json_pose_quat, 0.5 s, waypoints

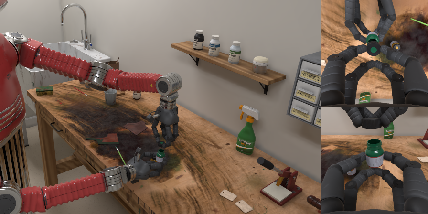R 644 77 105, 60 78 -17, 79 -61 0, 26, tips 18 -20 146, 18 22 146, -18 5 145, -18 -4 145. L 661 101 185, -1 0 -100, -70 71 1, 23, tips 18 18 145, 18 -22 146, -18 -4 146, -18 5 146. Camera 722 -995 874, -7 89 -45, 99 10 5
{"right": {"position": [0.644, 0.077, 0.105], "rotation": [0.285, -0.686, -0.339, -0.577], "gripper": 0.026, "thumb": [0.018, -0.020, 0.146], "index": [0.018, 0.022, 0.146], "middle": [-0.018, 0.005, 0.145], "ring": [-0.018, -0.004, 0.145]}, "left": {"position": [0.661, 0.101, 0.185], "rotation": [0.002, 0.379, -0.926, -0.003], "gripper": 0.023, "thumb": [0.018, 0.018, 0.145], "index": [0.018, -0.022, 0.146], "middle": [-0.018, -0.004, 0.146], "ring": [-0.018, 0.005, 0.146]}}

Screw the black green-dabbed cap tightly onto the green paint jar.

{"right": {"gripper": 0.011, "thumb": [0.018, 0.011, 0.129], "index": [0.018, -0.022, 0.120], "middle": [-0.018, -0.033, 0.115], "ring": [-0.018, 0.033, 0.115]}, "left": {"position": [0.661, 0.095, 0.175], "rotation": [0.000, 0.382, -0.924, -0.002], "gripper": 0.009, "thumb": [0.018, -0.012, 0.129], "index": [0.018, 0.020, 0.121], "middle": [-0.018, 0.037, 0.113], "ring": [-0.018, -0.036, 0.114]}}
